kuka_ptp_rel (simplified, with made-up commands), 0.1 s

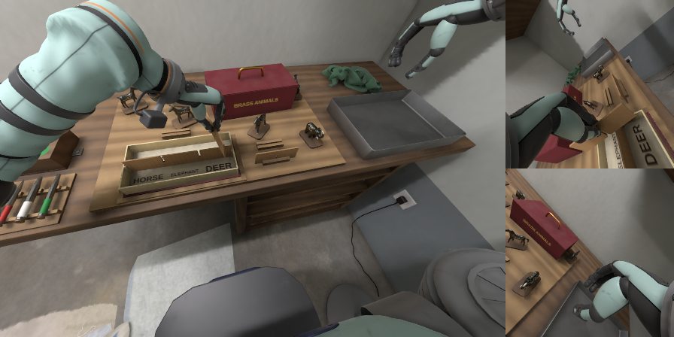R joints 76 116 -37 110 129 -86 50, 469 -410 247, 0 0 -100, 100 0 0, 32, tips 13 17 104, 18 62 105, 4 62 105. L joints 85 40 -41 109 104 -92 40, 490 -22 131, 3 -7 -100, -38 92 -8, 0, tips 12 -32 105, 18 -43 106, 3 -46 105. Torso joints 153. Base. Camera 199 -22 400, 52 -18 -84, -24 -97 6

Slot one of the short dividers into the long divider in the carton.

R: GRIP(32.3)
L: PTP_REL {A1 -0.54, A2 0.81, A3 1.10, A4 -1.06, A5 4.28, A6 -0.92, A7 -5.42}
